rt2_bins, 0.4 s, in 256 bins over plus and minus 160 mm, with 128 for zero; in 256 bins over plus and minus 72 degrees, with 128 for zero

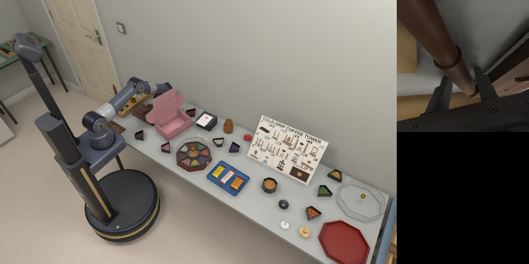R 625 106 17, -33 51 -79, -84 -54 0, 38. Base. Camera -489 -1210 1476, 54 42 -73, 58 -81 -4

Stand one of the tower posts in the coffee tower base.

0 128 128 128 128 128 128 255 128 128 128
